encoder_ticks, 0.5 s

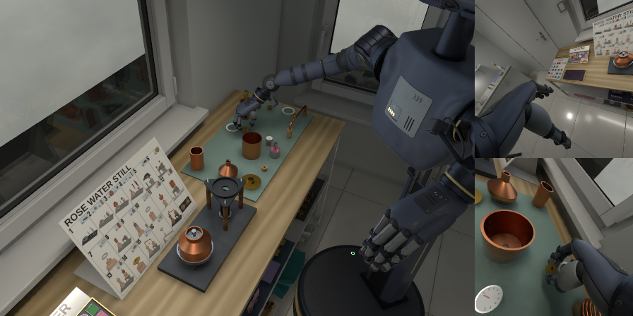R joints -36 49 23 81 79 -34 -32, 320 -603 58, 0 -1 -100, 100 -8 0, 18, tips 15 30 124, 24 63 125, 6 64 125, -10 40 61, -21 39 55. L joints 50 78 -10 128 83 -99 40, 410 351 521, 0 0 -100, -100 0 0, 96, tips 15 12 123, 21 -106 124, 4 -106 125, -13 -107 122, -28 -104 102. Torso joints 799. Base. Camera 810 645 1077, -26 -70 -66, -94 33 2
1636,2608,2312,2975,2945,1663,1686,18,15,30,124,24,63,125,6,64,125,-10,40,61,-21,39,55,2616,2938,1931,3506,2989,917,2505,96,15,12,123,21,-106,124,4,-106,125,-13,-107,122,-28,-104,102,799,0,0,2048

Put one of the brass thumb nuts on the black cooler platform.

1667,2711,2279,3084,2998,1572,1655,4,16,41,121,23,58,124,6,58,123,-10,41,57,-21,40,52,2611,2940,1932,3507,2989,921,2505,96,15,12,123,21,-106,124,4,-106,125,-13,-107,122,-28,-104,102,801,0,0,2048
